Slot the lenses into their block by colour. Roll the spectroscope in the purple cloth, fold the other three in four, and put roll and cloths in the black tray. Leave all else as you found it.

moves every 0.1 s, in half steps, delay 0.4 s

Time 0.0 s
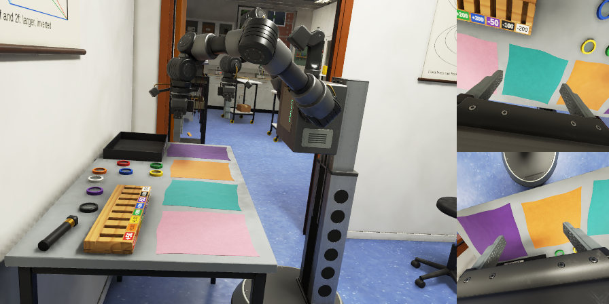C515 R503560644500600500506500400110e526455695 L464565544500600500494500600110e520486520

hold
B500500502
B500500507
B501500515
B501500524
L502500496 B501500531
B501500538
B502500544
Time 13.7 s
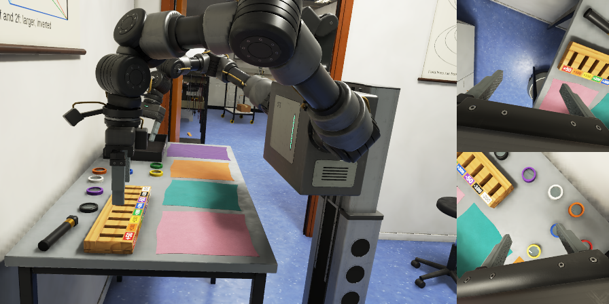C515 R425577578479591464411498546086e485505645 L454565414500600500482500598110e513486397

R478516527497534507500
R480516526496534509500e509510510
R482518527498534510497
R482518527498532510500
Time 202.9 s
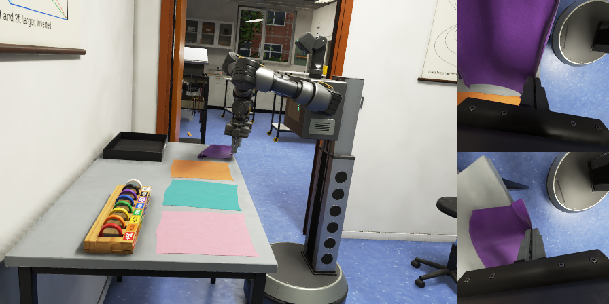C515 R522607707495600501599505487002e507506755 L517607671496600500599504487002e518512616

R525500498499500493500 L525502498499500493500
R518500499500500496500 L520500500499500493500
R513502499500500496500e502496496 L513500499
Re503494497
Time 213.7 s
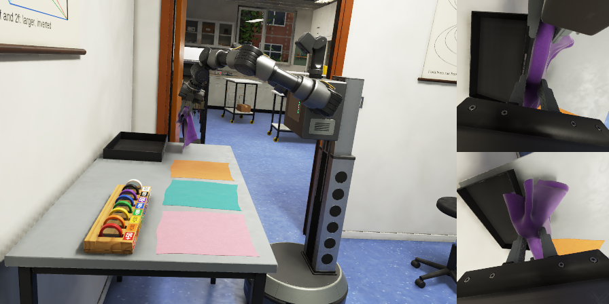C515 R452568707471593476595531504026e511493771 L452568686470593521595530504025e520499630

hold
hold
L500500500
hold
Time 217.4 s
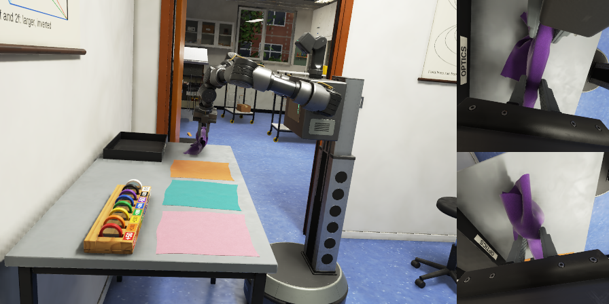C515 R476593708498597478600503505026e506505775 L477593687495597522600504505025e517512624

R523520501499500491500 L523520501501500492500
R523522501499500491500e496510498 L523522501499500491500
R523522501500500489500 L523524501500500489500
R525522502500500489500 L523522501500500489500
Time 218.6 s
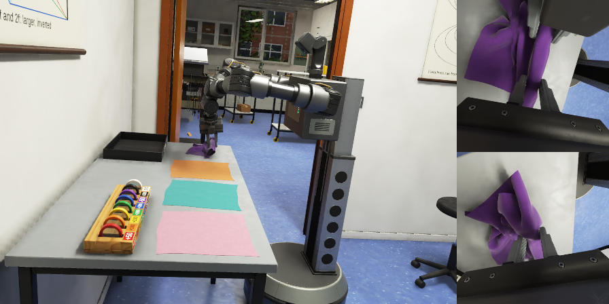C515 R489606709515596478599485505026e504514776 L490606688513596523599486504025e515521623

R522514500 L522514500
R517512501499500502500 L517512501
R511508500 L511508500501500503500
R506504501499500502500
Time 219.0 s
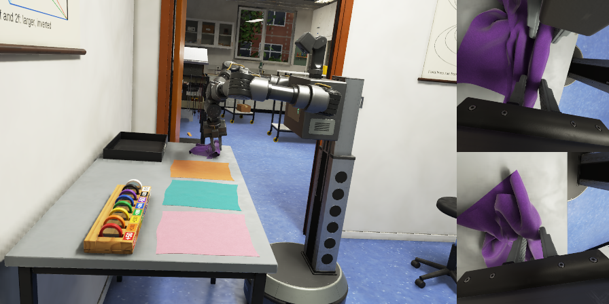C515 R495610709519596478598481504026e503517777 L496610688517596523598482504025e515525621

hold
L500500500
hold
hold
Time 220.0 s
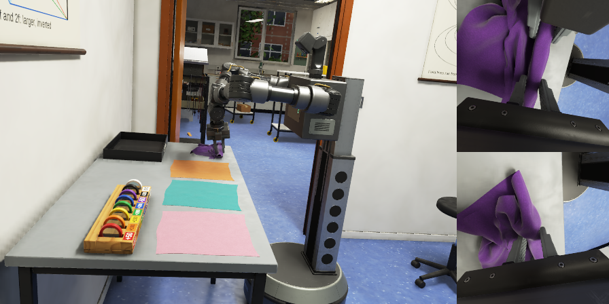C515 R499612709518596478598483504026e503519778 L499613688516596524598483504025e515527619

R525500502e502496501 L525500502 B513500500
R527500503e502496501 L525500502 B514500500
R529500504e501498507 L527500503 B515500500
R532500503e501502503 L531498504 B515500500
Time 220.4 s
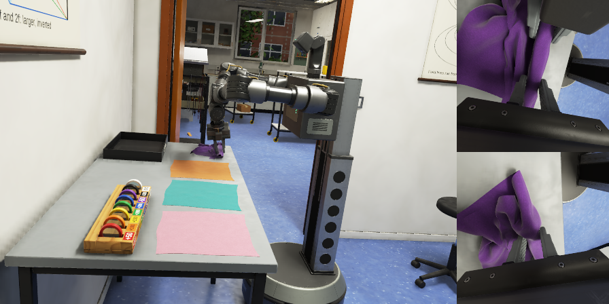C515 R499612709518596478598483504026e500519779 L500612688516596524598483504025e512528618

R532500503e501500503 L532500503 B515500500
R532500503 L532500503e502494496 B515500500
R532500503 L532500503e502498501 B516500500
R529500504 L529498504 B515500500
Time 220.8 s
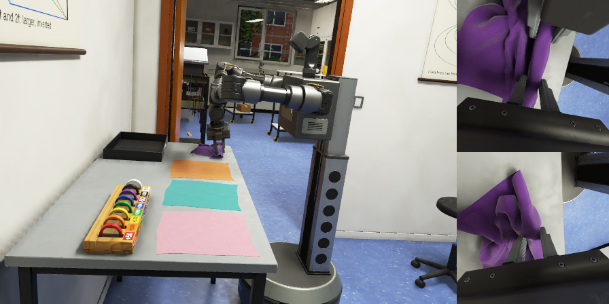C515 R499613709518596478598483504026e495519780 L499613688516596524598483504025e506528616

R527500503 L525500502 B514500500
R525500502 L525500502 B512500500
R523500501 L523498503 B511500500
R519500502 L519500502 B509500500
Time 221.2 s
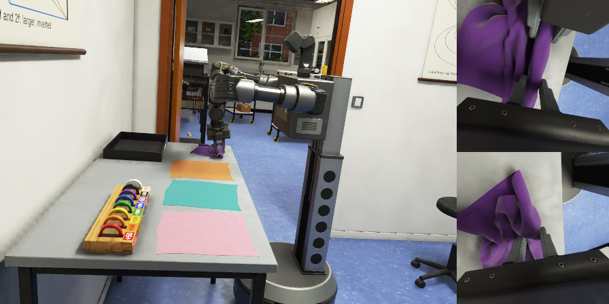C515 R499612709518596478598483504026e488519780 L500613688515596524598483504025e500528614

R514500502 L514500502 B507500500
R511500500 L510500502 B505500500
R508500501 L506498501 B503500500
hold
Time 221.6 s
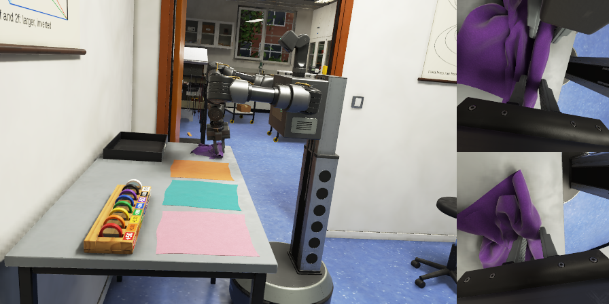C515 R498613709518596478598483504026e483519780 L499613688516596524598483504025e494529613

hold
R500488500 L500488500
R500476500 L500476500
R497462501 L498462499
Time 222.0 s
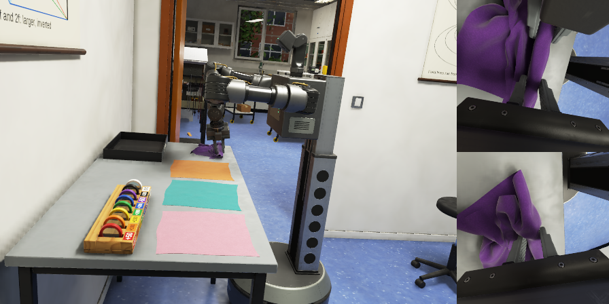C515 R498613709518596478598483504026e480519780 L499613688516596524598483504025e492529613

R497452501 L497454501
R499444502 L500446500
R502440501 L500440500498500499500
R504438500501500498500 L503438499
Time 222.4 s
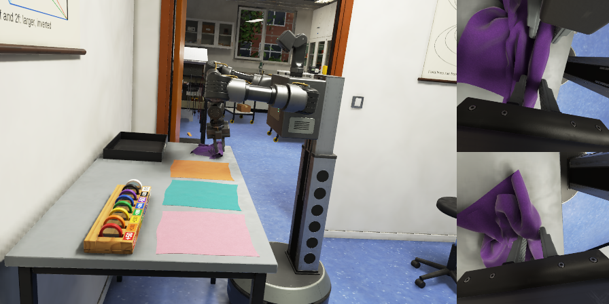C515 R498610709518596478598483504026e481517780 L499610688516596524598483504025e492527613

R506440501e517452505 L506440501499500497500
R506440501502500496500 L506440501
R506438501 L507438499501500498500
R508438501 L507438499501500498500e515452495
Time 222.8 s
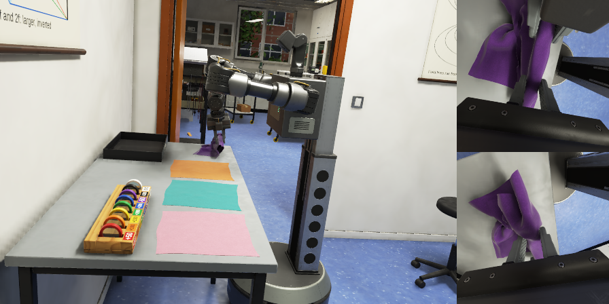C515 R498599709518596478598483504026e483509782 L499599688516596524598483504025e493519612

R508440501501500498500 L508440501499500497500
R508444501 L508444501499500497500
R508448501499500497500 L506450501
R506460501 L504460500501500498500
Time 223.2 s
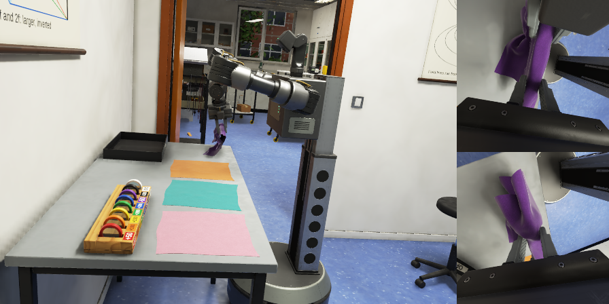C515 R499585709519596478598481504026e487499784 L500585688517596524598482504025e496510611

R504472500501498498500 L503472499
R502486501 L501484498
R500494500
L500500500
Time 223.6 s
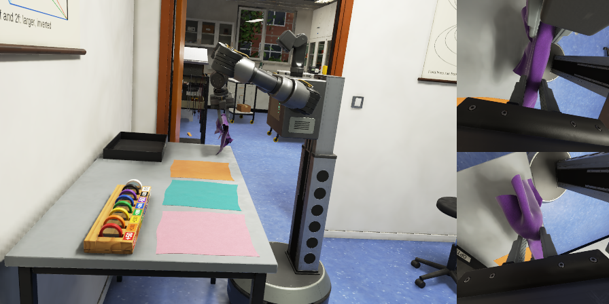C515 R501573709520595478598480504026e490492786 L502573689518595523598480504025e499502611

R500500500
hold
hold
hold
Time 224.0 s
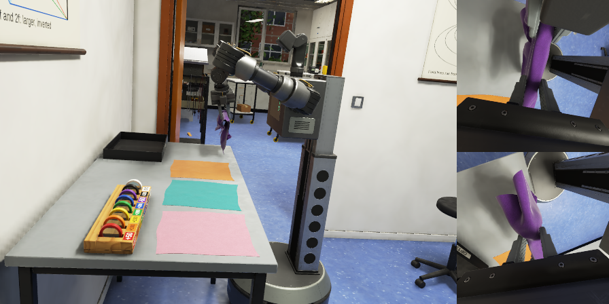C515 R501569709521595479598479504026e492490787 L502569689519595524598479504025e500499610

hold
R497504501 L496506500
R492510499499500502500 L492512499499500502500
R487518499 L487518499
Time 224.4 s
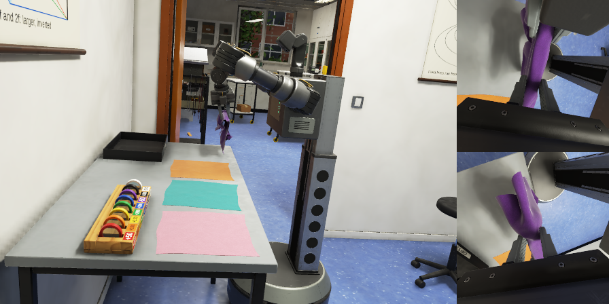C515 R501569709521595479598479505026e492490787 L502569689519595524598479504025e500499610

R485522500499500502500e496508494 L483522499498500504500
R480524500500500504500 L478526500498500504500
R478524500499500506500 L478526500500500504500
R477526499 L477526499499500506500
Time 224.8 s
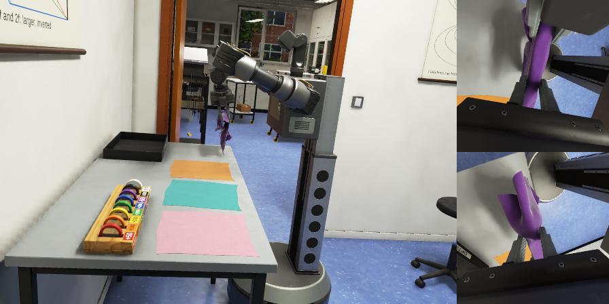C515 R501571709521595478598480504026e491491786 L502571689519595523598480504025e499500611

R475526498498500504500 L475526498
R475526498500500504500 L475526498498500504500
R475526498500500504500 L475526498500500504500
R475524498500500504500 L475526498499500506500
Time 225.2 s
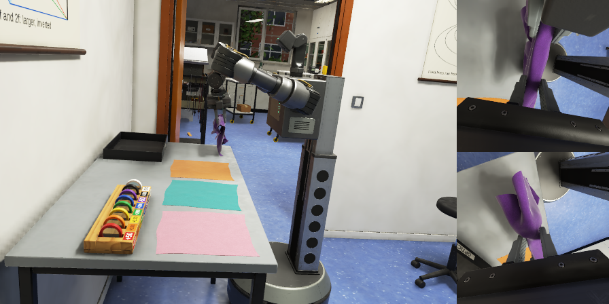C515 R496576709518596478598482504026e490493785 L497576689517596523598482504025e498503612

R475524498498500506500 L474524500
R474524500498500504500 L474524500500500504500
R474524500500500504500 L474524500500500504500
R475524498500500504500 L474524500499500506500
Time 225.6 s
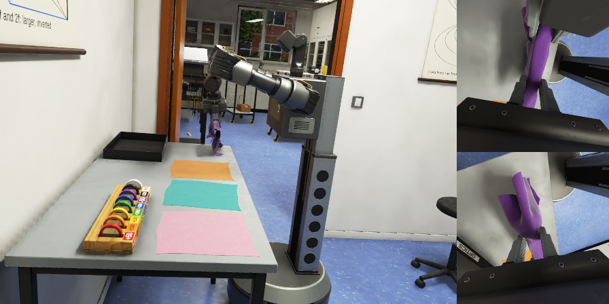C515 R491582709516596478599485504026e488497784 L492582688514597522599485504025e496506613

R477524499500500504500 L475524498e496510505
R475524498500500504500 L475524498500500504500e497510503
R475524498500500504500 L474524500500500504500e496510505
R475526498498500504500 L474526500499498506500
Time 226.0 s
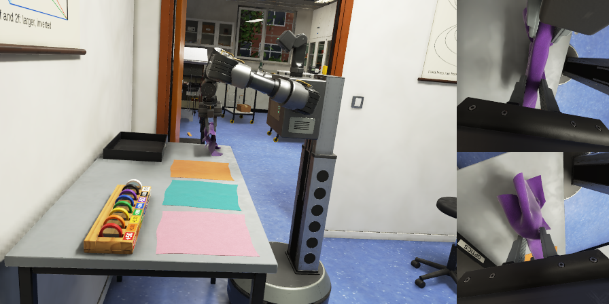C515 R485587709513597478599488504026e486500783 L486587688511597522599488504025e495510614

R474526500498500506500 L474526500
R475524498 L474524500500500504500
R475524498500500504500 L475524498500500504500
R475524498499500506500e496510490 L475524498499500506500
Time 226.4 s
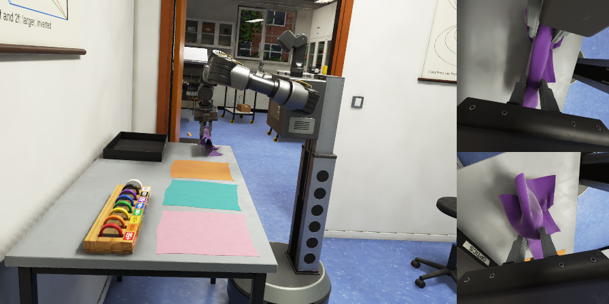C515 R480593708509597478600491504026e484504781 L481593688508597522600491504025e494512615

R475524498499500506500 L475524498499500506500
R475524498499500506500 L474524500499500506500
R474524500499500506500 L474526500499500506500
R474524500499500506500 L474526500501500507500
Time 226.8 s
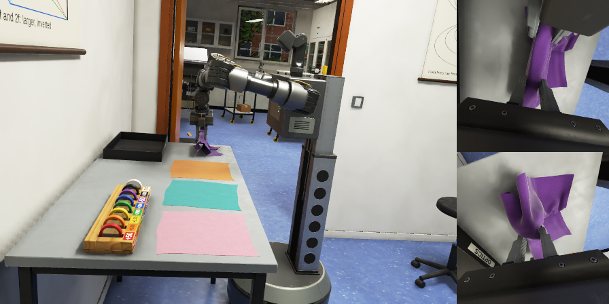C515 R474598708506597478600494504026e483508780 L475598687504597522600495504025e493516616

R475524498499500506500 L475524498501500507500
R475524498499500506500 L473524497499500506500
R475524498499500506500 L475524498499500506500
R477524499 L476522501
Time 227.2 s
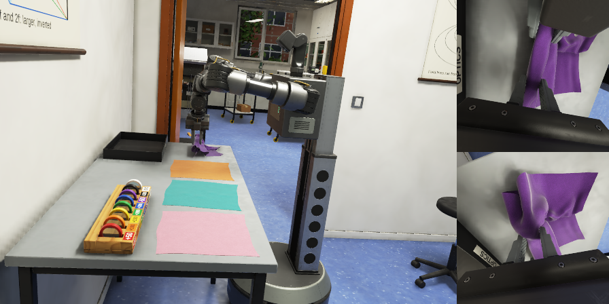C515 R468604708502597477600499504026e482511779 L469604687500598522600499504025e492519618

R478520500499500502500 L478520500500500504500
R483514499499500502500 L483516499
R489510500 L487510499
R496504500
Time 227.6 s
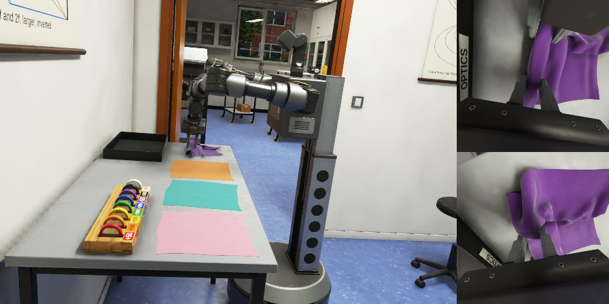C515 R462609708498597477600504505026e481515777 L463609687496597522600503504025e491523619

hold
R500502500
hold
hold
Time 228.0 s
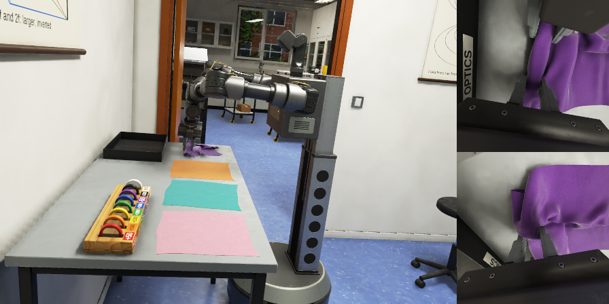C515 R459613708497597477600505504026e480518776 L459613687494597522600505504025e491526620

R500502500502500501510 L500500500500500500510
R500502500502500501507 L500500500500500500508
R500502500500500500500
hold
R500498500500500500507 L500500500500500500505
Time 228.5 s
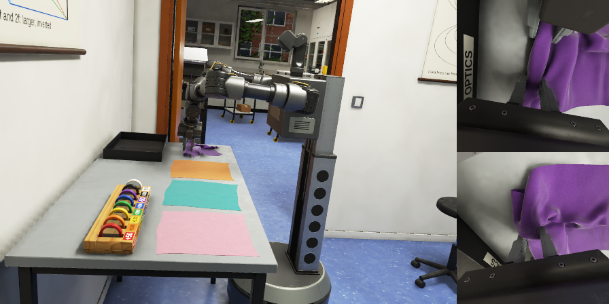C515 R458613708496597477600505504026e480518776 L459613687494597522600505504025e491526620

hold
hold
hold
hold
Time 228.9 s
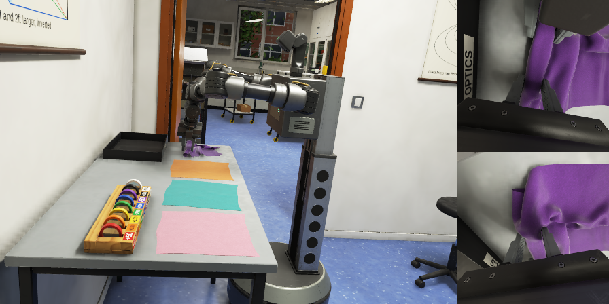C515 R458613708496597477600505504033e480518776 L459613687494597522600505504033e491526620

hold
hold
R500500500
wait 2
R501488503 L501486498
R500472504 L502472496
R504458506e509466510 L504460495498500499500
R511452509502500501497e511458511 L512454492496500498497e507460499
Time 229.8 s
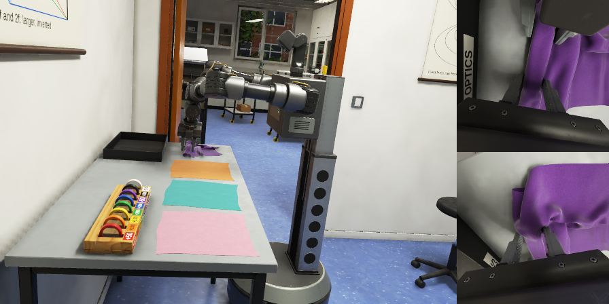C515 R458613708496597477600505504040e480518776 L459613687494597522600505504040e491526620

R523454518507500499500e511458509 L524454490492498499500
R536460524512500498500e512460503 L536460487488498497500
R549470527517502496500e511462494 L551470487484500496500
R559480529519502495497e510466487 L563480485481500494497
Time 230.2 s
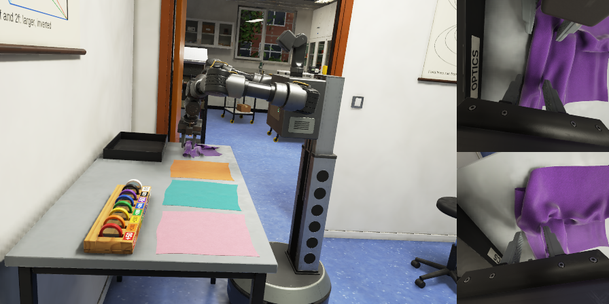C515 R459608708496597477600505504040e481514777 L460608686494597522600505504040e491522619

R565488530521500496500e508470486 L569488486481500494500e504468521
R569494532519500497500e506476485 L572492489483500495500e508460523
R570500525514500497500e506482492 L571496491487500495500e507468518
R571502522510500498500e504488495 L572502494491500496500e503484508
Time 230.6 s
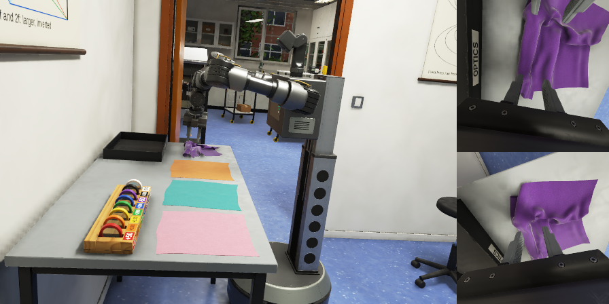C515 R466599713497599485600504504037e483505778 L467599683496599514600504505037e493513620

R567506517e501496498 L567506496e502496501
R560508512e500498500 L560508497
R549508508 L548508499
R534504506 L535504500
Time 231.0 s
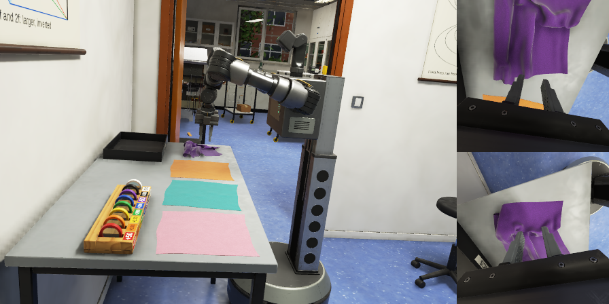C515 R480598719499600498600501504034e485500775 L482597681499600501600501504034e494506624

R516502503 L517502501
hold
R500500500
hold
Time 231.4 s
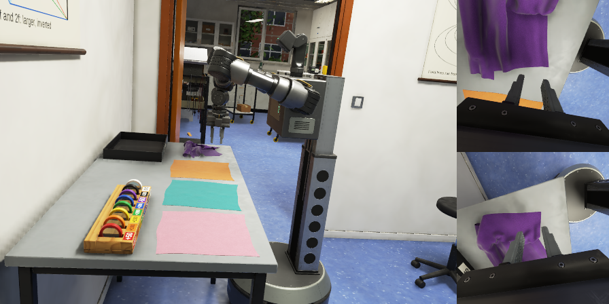C515 R493599722499600500600501504034e485499775 L495599680499600500600501505034e494506624

L500500500500498500500
R499506502500502500500 L500506504500496500500
R497514503500506500497 L499512508500492500497
R494522504500512500500 L498520514500486500497
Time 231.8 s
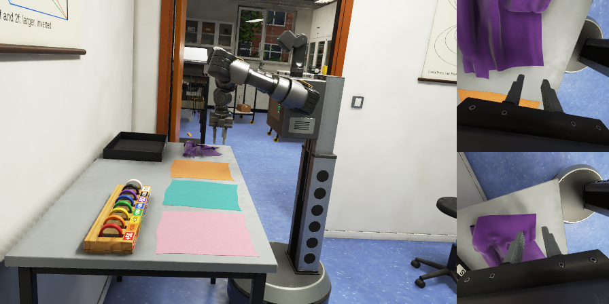C515 R495599722500600500600500504034e485499775 L497599680500600500600500504034e494506624

R491528505500514500500 L497526518500480500500
R491532505500514500500 L496530520502478501500
R491534505500514500500 L498532519502480501500
R494534504500512500500 L499534517501482498500
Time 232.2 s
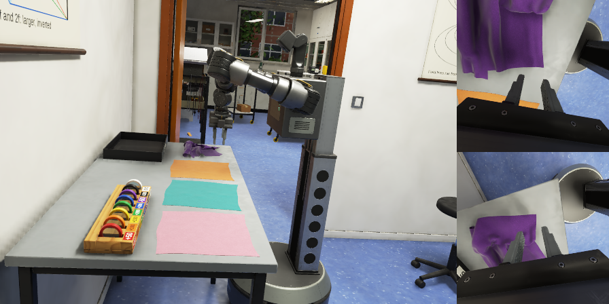C515 R495601723500600500600500502031e485501775 L497601681500600500600500508034e494507625

R497532503500508500500 L497534512500486500500
R497526503500504500500 L499530508500492500500
R499520502500502500500 L500524504500496500500
R500510500 L500512500
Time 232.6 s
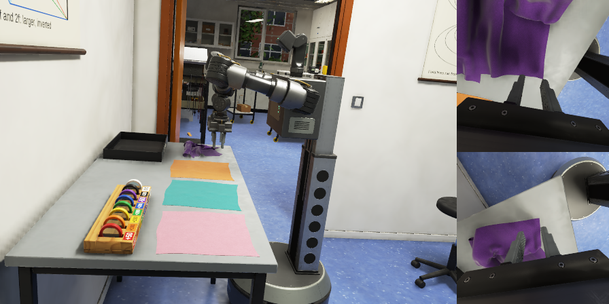C515 R493608724500600500600500491031e482507775 L497607685500600500597500523031e492513629

hold
hold
hold
R500500500 L500500500
